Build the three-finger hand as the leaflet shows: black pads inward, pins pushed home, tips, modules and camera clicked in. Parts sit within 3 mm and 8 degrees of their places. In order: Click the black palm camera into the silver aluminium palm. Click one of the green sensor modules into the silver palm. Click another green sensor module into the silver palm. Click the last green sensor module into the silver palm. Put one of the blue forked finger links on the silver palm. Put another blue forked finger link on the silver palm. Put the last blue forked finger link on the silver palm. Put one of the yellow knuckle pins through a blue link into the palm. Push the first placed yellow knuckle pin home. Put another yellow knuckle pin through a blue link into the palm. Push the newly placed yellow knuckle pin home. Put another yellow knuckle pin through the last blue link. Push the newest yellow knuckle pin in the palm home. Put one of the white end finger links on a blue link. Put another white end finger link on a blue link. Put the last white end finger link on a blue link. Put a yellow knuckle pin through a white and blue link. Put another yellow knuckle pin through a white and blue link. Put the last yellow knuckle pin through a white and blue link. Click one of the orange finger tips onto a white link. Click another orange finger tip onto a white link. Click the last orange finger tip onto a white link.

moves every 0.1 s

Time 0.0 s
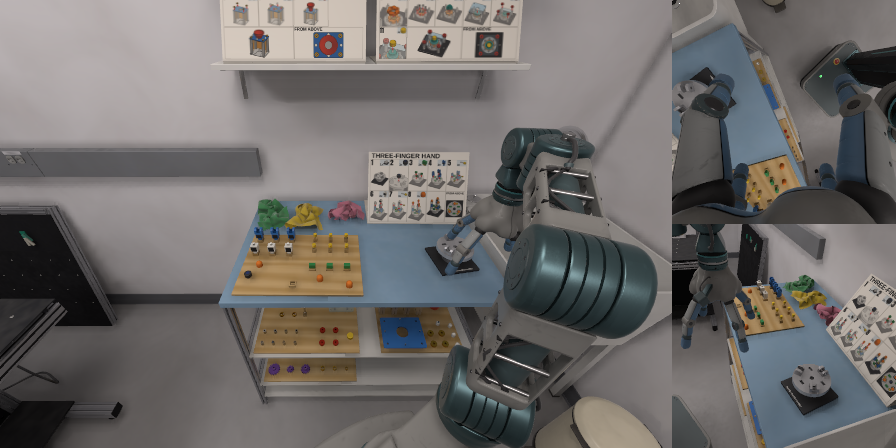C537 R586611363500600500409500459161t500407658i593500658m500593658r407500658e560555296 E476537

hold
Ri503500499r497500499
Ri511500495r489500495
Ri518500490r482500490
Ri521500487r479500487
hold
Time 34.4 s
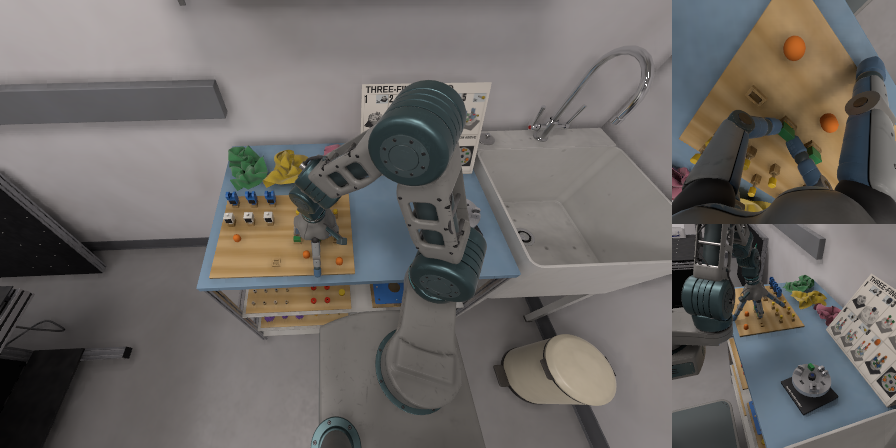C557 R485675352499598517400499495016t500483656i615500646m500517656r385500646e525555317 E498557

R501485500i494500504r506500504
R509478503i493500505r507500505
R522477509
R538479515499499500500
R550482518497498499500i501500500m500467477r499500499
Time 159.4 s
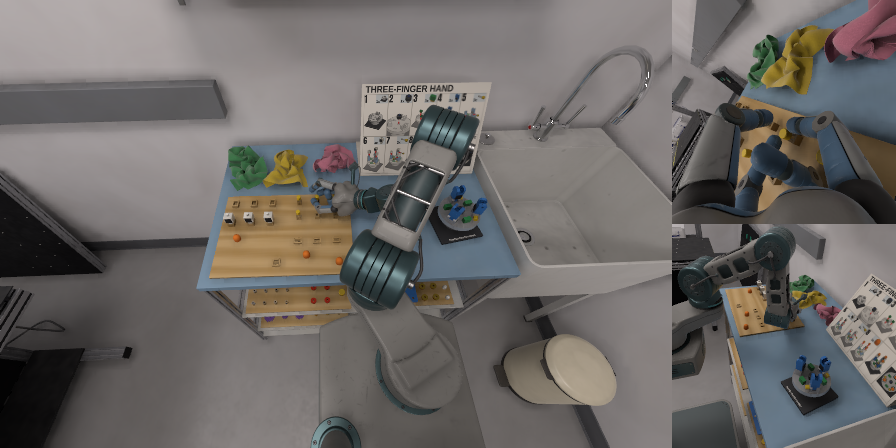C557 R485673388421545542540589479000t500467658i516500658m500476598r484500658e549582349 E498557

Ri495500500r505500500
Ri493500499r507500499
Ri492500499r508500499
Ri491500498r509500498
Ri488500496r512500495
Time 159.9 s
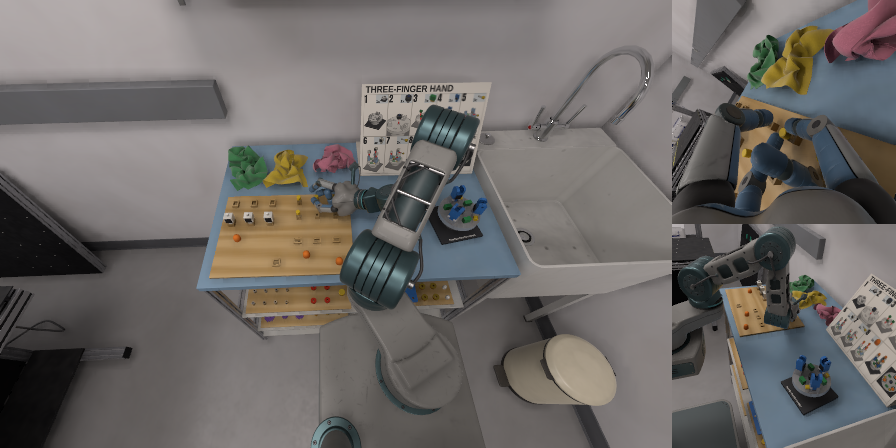C557 R485672388421545542540589479000t500467658i515500660m500476598r486500660e549582349 E498557

Ri486500493r513500493
R499501501i489500494r510500494
hold
hold
hold
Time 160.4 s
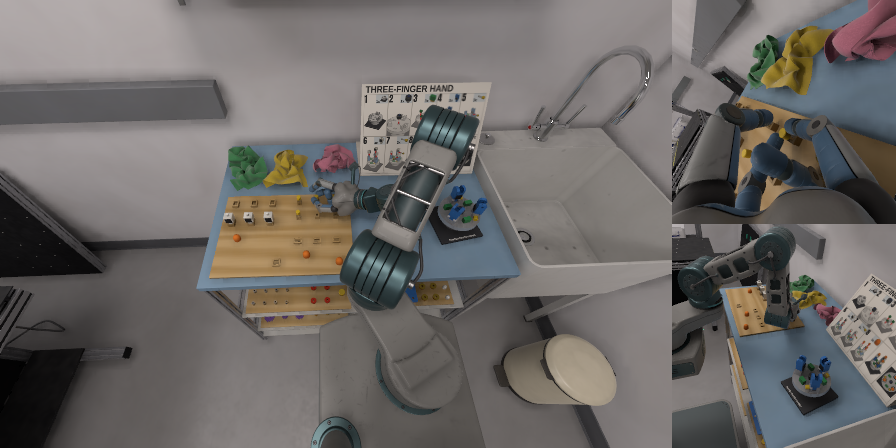C557 R485673388421545542540589479000t500467658i514500660m500476598r486500659e549582349 E498557

R500492500
R501482500
R507475500499500498500
R516474501499499495500
R529478501498498487500
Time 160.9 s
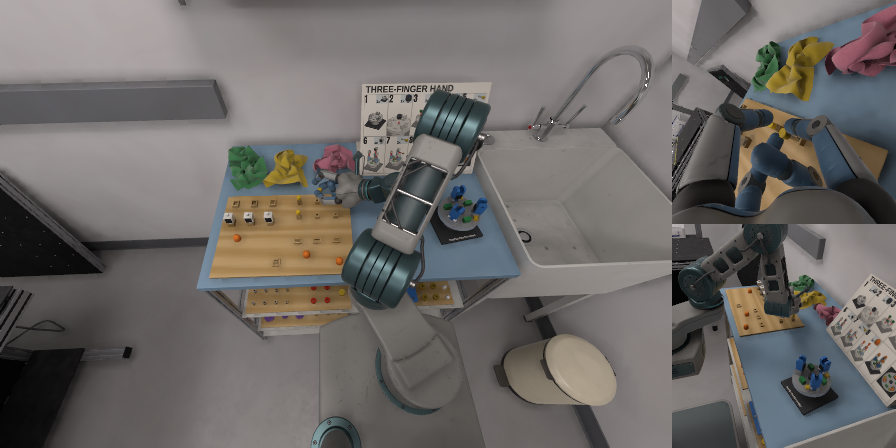C557 R490663389423550541545587479000t500467658i514500660m500476598r486500659e547571343 E498557

R540485500497498478500
R543491498497500472500
R541496497498502470500
R539499497499505470500
R539501496500508470500
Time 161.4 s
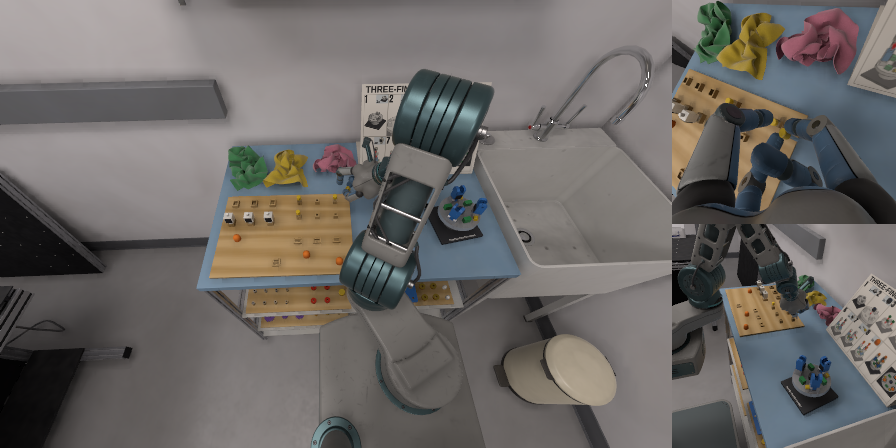C557 R512660387458581541579555473000t500467658i514500660m500476598r486500659e532553322 E498557

R539502494500510471500
R540503493500512472500e463495471
R542503493499514473500
R544504491497516473500
R548504491495517474500
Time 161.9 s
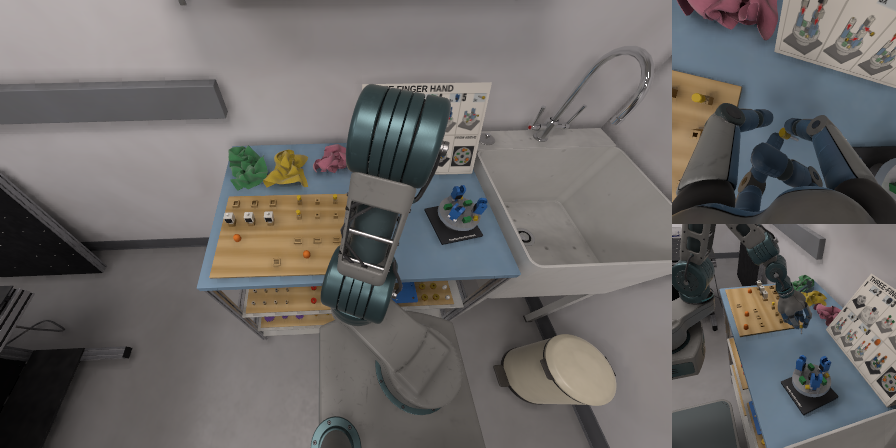C557 R536662384509590542587514452000t500467658i514500660m500476598r486500659e517550310 E498557

R550504490494519475500
R550503487495520476500
R551501486496521476500
R549499485499520478500
R545498486502518481500
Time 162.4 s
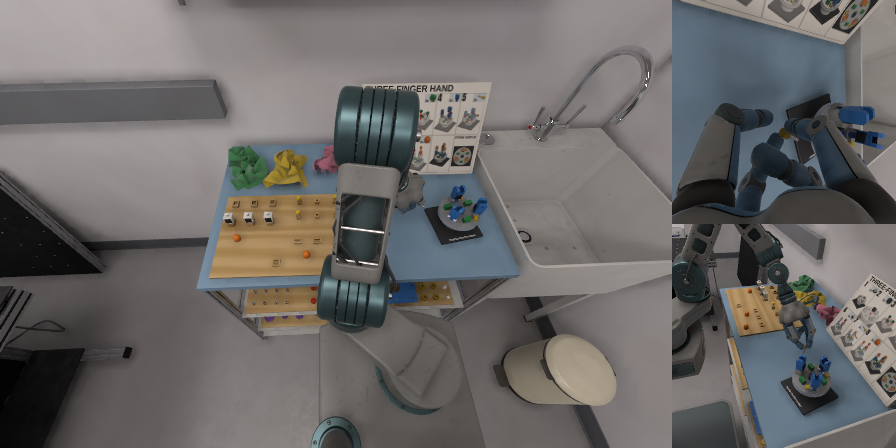C557 R563663376555579526563480425000t500467658i514500660m500476598r486500659e512554318 E498557

R538498486502512487500
R530498488501507492500
R523501489
R516503491
R508503495
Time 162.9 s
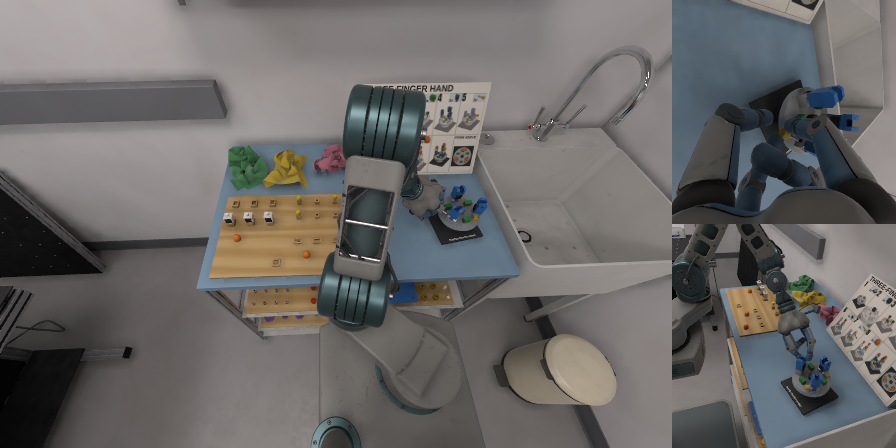C557 R576662371565573522554476419000t500467658i514500660m500476598r486500659e515557323 E498557

hold
hold
hold
R500500500500499499500
R500500499500497498500
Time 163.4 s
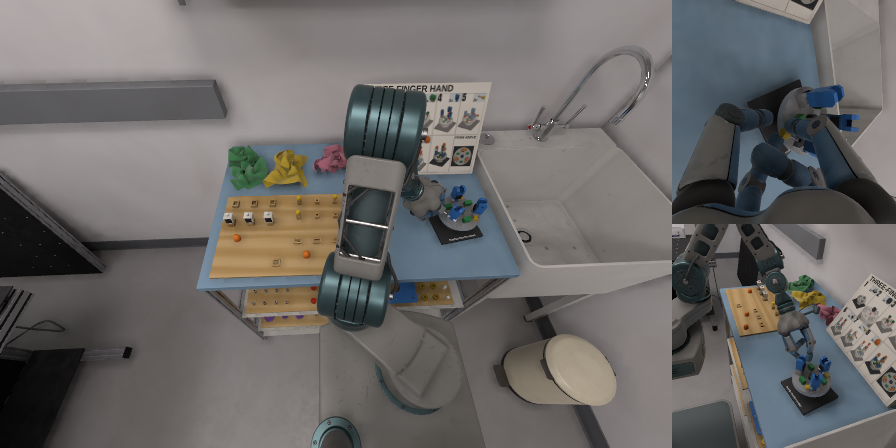C557 R576663371565573522555475420000t500467658i514500660m500476598r486500659e515557323 E498557

R499501498499495498500
R499501498498495498500
R500500498499496498500
R501500498
R502500498500499500500
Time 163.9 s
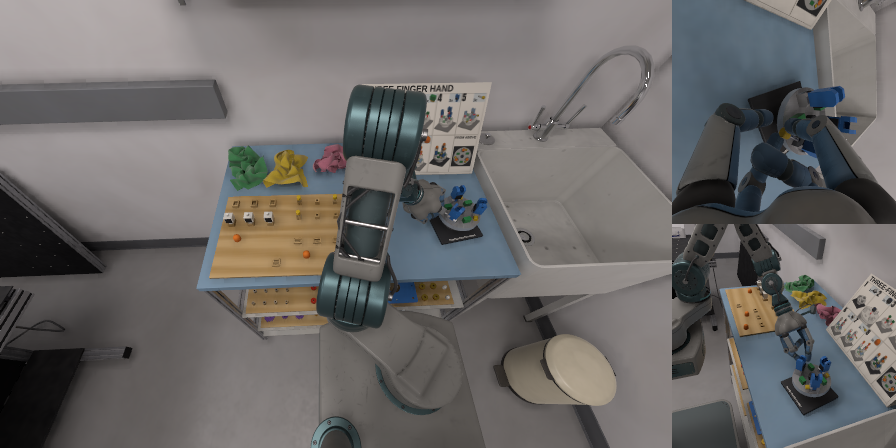C557 R576663370566571526559473424000t500467658i514500660m500476598r486500659e515557322 E498557

R503500498
R504500498
R504500498
R503501498
hold
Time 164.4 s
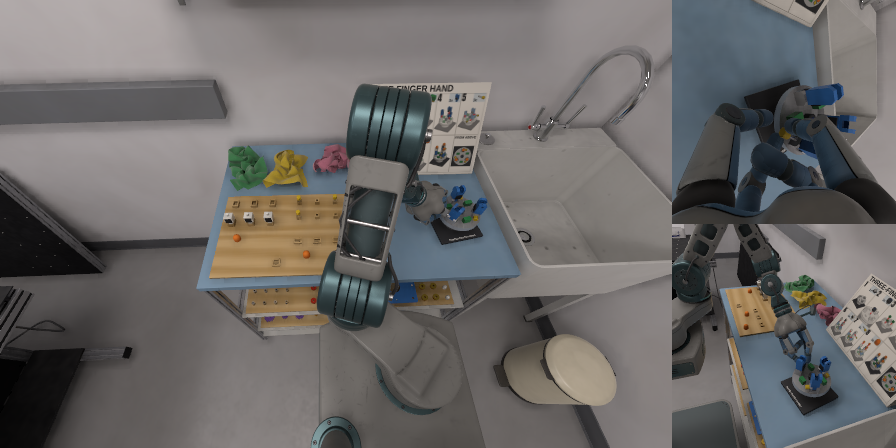C557 R578663368565571525560472424000t500467658i514500660m500476598r486500659e517556322 E498557

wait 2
Rt500511500i507500500r493500500
hold
Ri507500500r493500500
Ri507500500r493500500
Ri507500499r493500499
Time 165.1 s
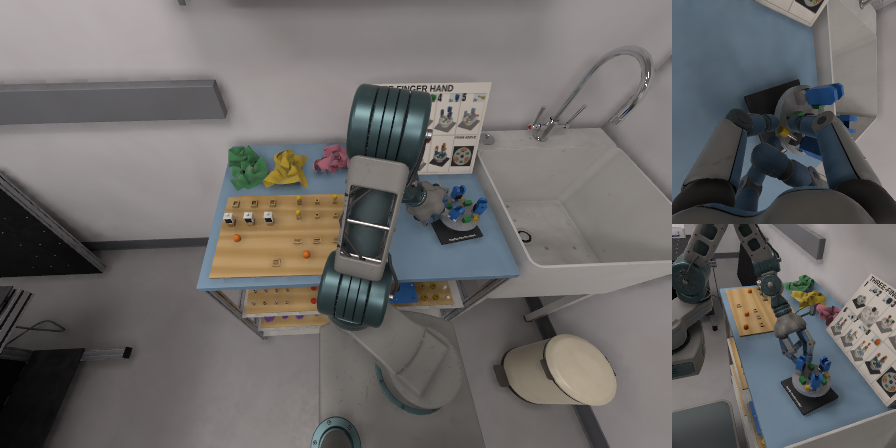C557 R578663368565571526559473424000t500478658i521500659m500476598r479500659e517556322 E498557

Ri507500499r493500499
Ri507500499r493500499
Ri507500499r493500499
Ri507500499r492500499
Ri508500499r491500500
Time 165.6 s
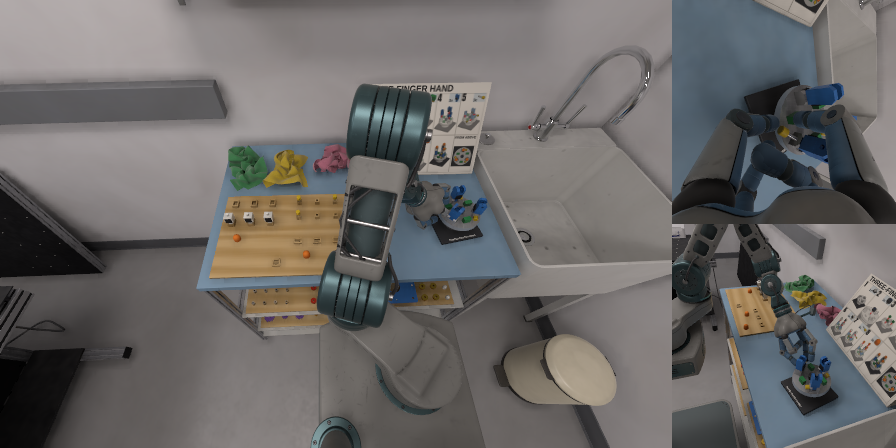C557 R578663368565571526559473424000t500478658i531500658m500476598r469500657e517556322 E498557

Ri509500500r490500500
Ri508500500r493500500
hold
R502499499
R505497496
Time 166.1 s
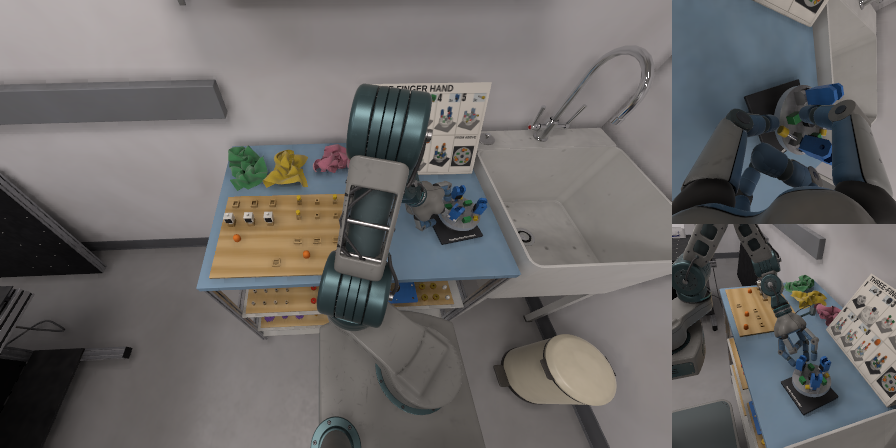C557 R578663368565571526559473424000t500478658i540500658m500476598r459500657e517556322 E498557

R507497494
R507497494
R507498495
R507499494
R507499494e502499494
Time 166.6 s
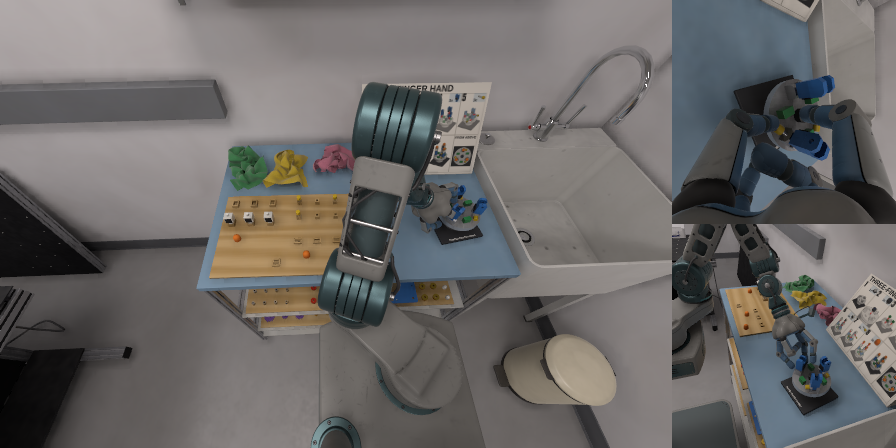C557 R582662365565571526559473424000t500478658i541500658m500476598r459500657e519555320 E498557

R506499494e501500494
R504499495e501500496
Re500500497
hold
Rt500500499
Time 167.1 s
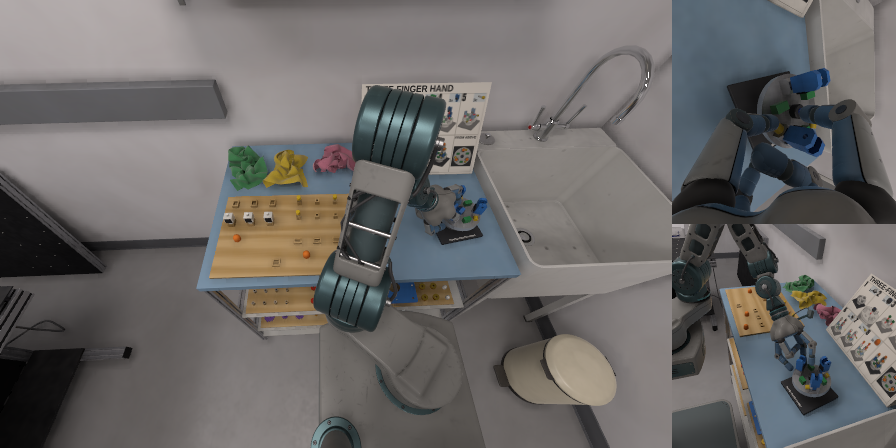C557 R583661364565571526560473424000t500478658i541500658m500476598r459500657e519555318 E498557

hold
Rt500501498
hold
R497497503t500503499
R491492507t500503500
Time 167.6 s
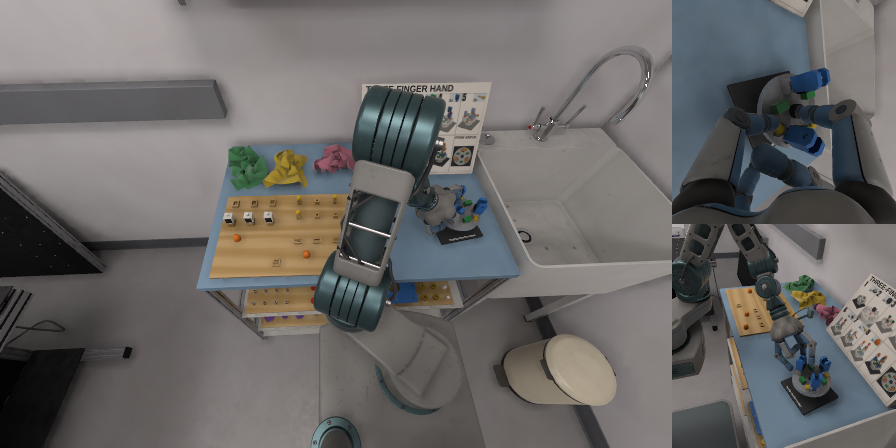C557 R583661364565571525559473424000t500478656i541500658m500476598r459500657e519555318 E498557

R484486508t500502501
R481480505t500499501
R482480502t500498501
R486484500
R492490500
